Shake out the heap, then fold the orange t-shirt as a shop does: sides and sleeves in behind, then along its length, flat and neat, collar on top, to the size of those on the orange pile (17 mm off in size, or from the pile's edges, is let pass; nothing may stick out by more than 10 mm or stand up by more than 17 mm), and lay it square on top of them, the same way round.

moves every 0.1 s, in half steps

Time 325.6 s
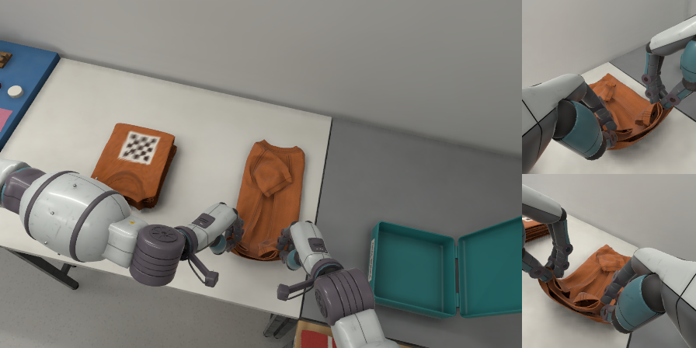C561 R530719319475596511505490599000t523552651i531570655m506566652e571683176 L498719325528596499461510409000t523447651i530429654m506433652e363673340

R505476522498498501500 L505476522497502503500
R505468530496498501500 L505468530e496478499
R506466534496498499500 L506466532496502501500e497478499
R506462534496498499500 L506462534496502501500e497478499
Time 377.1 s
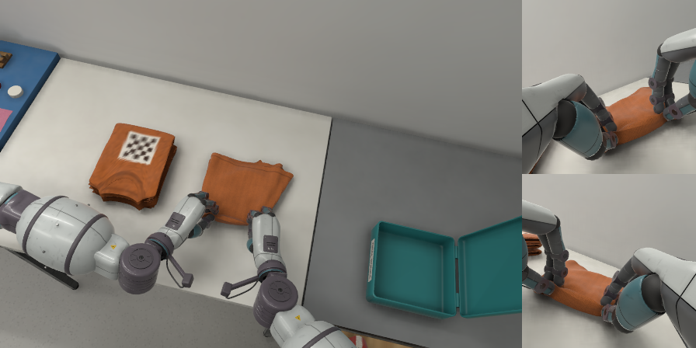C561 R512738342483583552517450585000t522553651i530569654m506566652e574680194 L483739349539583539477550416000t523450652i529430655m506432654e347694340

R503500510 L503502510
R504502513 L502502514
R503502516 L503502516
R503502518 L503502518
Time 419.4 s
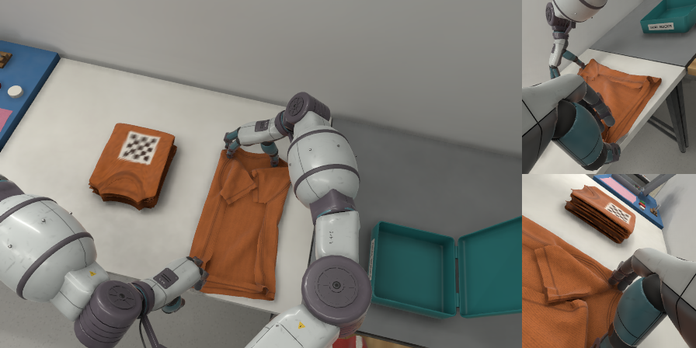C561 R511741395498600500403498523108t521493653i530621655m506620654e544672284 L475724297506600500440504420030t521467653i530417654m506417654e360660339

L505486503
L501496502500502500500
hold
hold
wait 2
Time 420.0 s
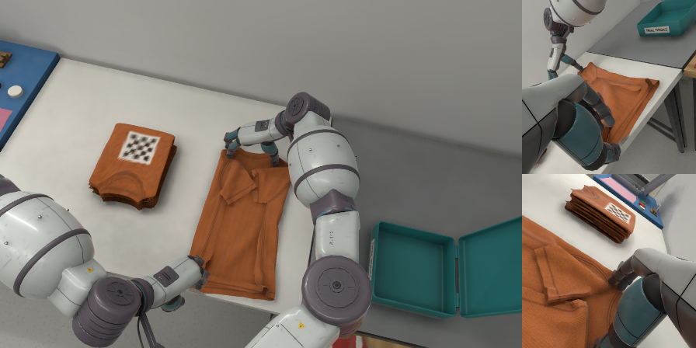C561 R511741395498600500403498523108t522493653i530621655m506620654e544672284 L475723297506600500439504421030t521467653i530417654m506417654e359659339

L508502506500508500500t500501500i500499500m500499500
L514504512500516500500t500502500i500498500m500498500
L517504516500522500500m500498500
L520504517500524500500t500502500i500498500m500498500
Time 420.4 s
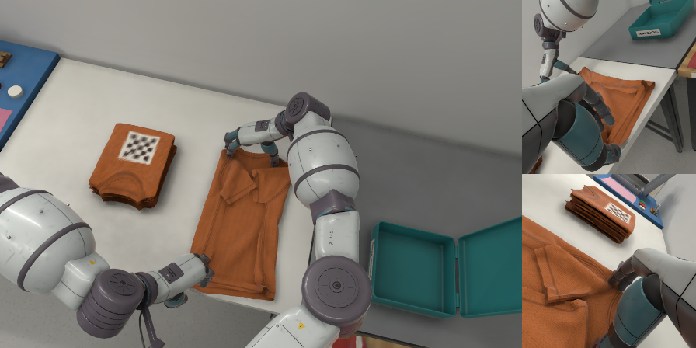C561 R511741395498600500403498523108t522493653i530621655m506620654e544672284 L477723299506600499431504428033t521469653i530415654m506415654e357660340

L523504520500526500500t500502500i500498500m500498500e485504500
L526504521502530499500t501502500m500498500e485504500
L528502523502532499500t501503500i500498500m500497500e484508503
L528504523500534500500i500498500e490510501
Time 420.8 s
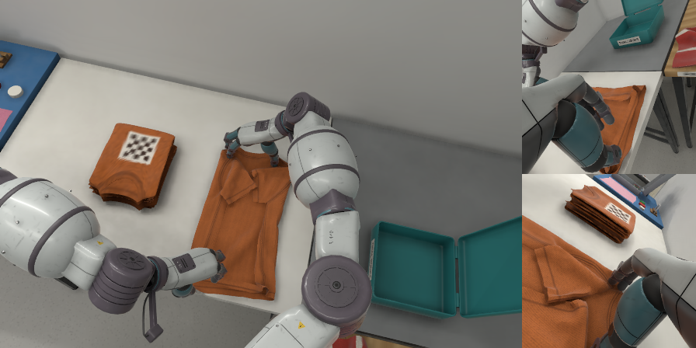C561 R511741395498600500403498523108t521493653i530621655m506620654e544672284 L482724303505600500417504445037t521471653i530413654m506413654e354661340

L531504524500534500500t500503500i500497500m500497500e494510502
L531504524500536500500e498508501
L530506522500536500500t500503500i500497500m500497500e498506501
L529504525502534499500e506508500
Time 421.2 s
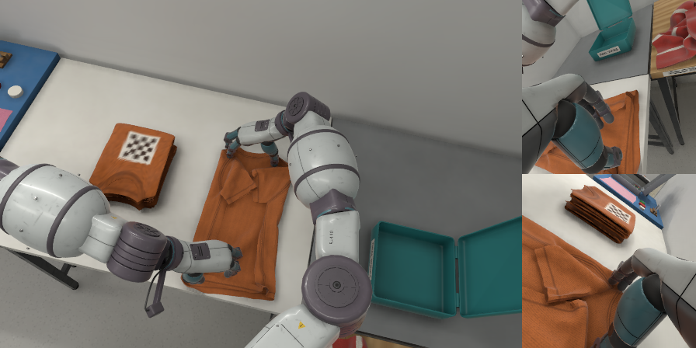C561 R511740395498600500403498523107t521493653i530621655m506620654e544671284 L488725307503600499406503466043t521473653i530410654m506410654e354662340

L528508523502534499500t500503500i500497500m500497500e507514502
L528506523500532500500e507512502
L526504521500530500500t500503500i500497500m500498500
L520508519500528500500
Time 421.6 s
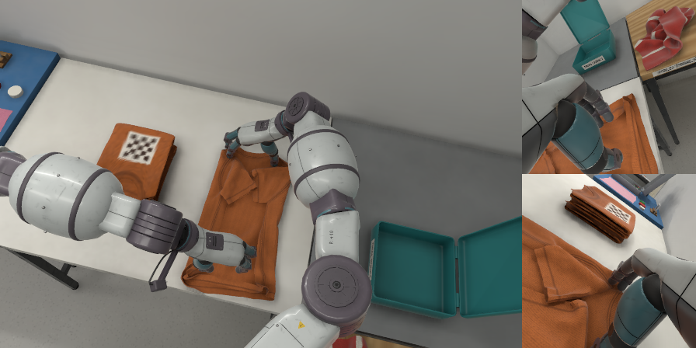C561 R511741395498600500403498523107t521493653i530621655m506620654e544671284 L495726312502600500400502493049t521476653i530407654m505407654e357665340

L518508517500526500500t500503500m500498500
L515508516500522500500
L512508513500518500500
L507510510500514500500
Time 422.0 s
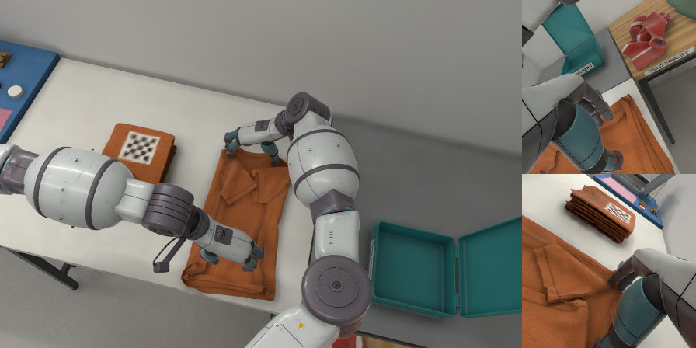C561 R511741395498600500403498523107t521493653i530621655m506620654e544671284 L498728315502600499401502511054t521479653i530406654m505405654e360669340

L504516507500510500500e506514500
L502522506500508500500e504516501
L502530506500508500500e504520501
L502538506500508500500e500524500
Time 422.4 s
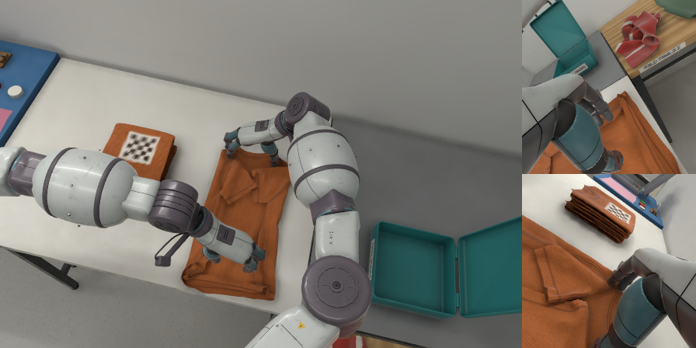C561 R511741395498600500403498523107t521493653i530621655m506620654e544672284 L498732316502600499402502518054t521479653i530406654m505405654e361673340

L501540504500506500500e500524500
L501538504500504500500
L501528504500504500500
L501518502
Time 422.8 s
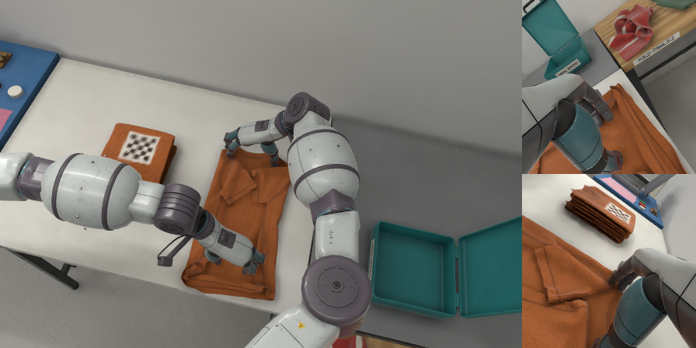C561 R511741395498600500403498523107t521493653i530621655m506620654e544672284 L499740317502600499403502522054t521479653i530406654m505405654e361678340

L499510498
L499504496
L498500492
L498500486
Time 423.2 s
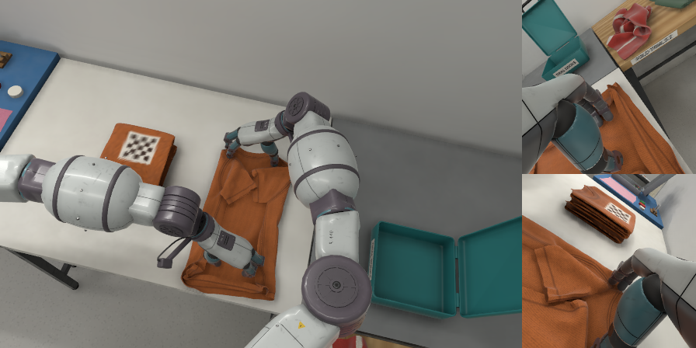C561 R511741395498600500403498523107t521493653i530621655m506620654e544672284 L498741316502600499403502522054t521479653i530406654m505405654e361679340

L497502482
L495502478
L494500475e498492501
L494500473e500490500
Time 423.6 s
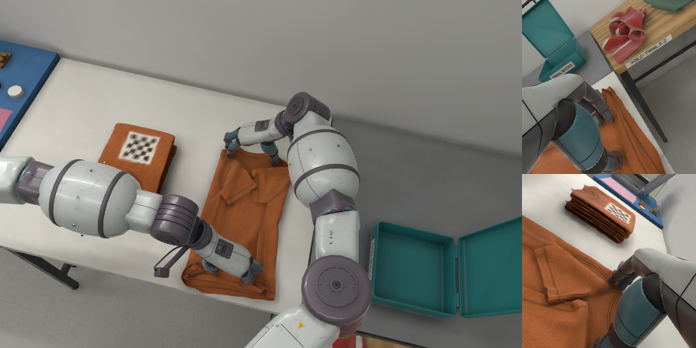C561 R511741395498600500403498523107t521493653i530621655m506620654e544672284 L497741311502600499403502522054t521479653i530406654m505405654e361678340

L493502471e500492500
L493502471e500496500
L492500469e500496500
L493500471e500496500
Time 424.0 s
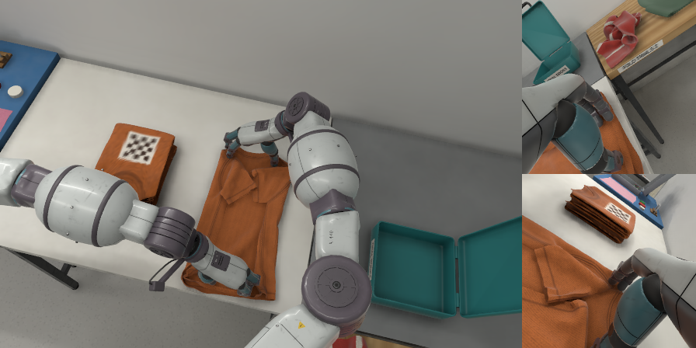C561 R511741395498600500403498523107t521493653i530621655m506620654e544672284 L496741304502600499403502522054t521479653i530406654m505405654e361677340

L493500471e502496499
L493502471e500496500
L494502473t500500501
L494502475
